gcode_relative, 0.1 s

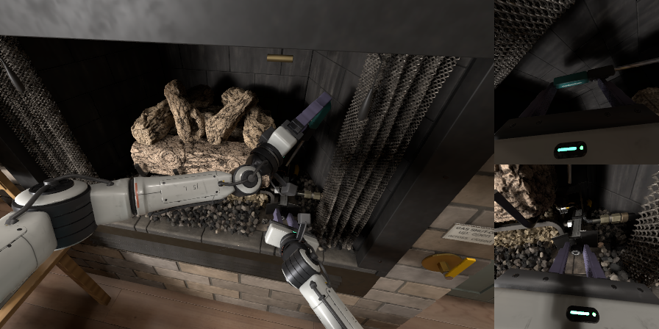R 611 -63 579, 88 7 -47, -9 -95 -31, 34. L 684 -106 903, 77 -60 23, 45 25 -86, 104. Base. Head 6 40. Camera 155 8 1169, 76 7 -64, 10 -100 0

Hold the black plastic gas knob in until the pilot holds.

T1 G91 G1 X0.0 Y0.0 Z0.0 A0.0 B0.0 C0.0 S0.5
T2 G91 G1 X0.0 Y0.0 Z0.0 A0.0 B0.0 C0.0 S102.5
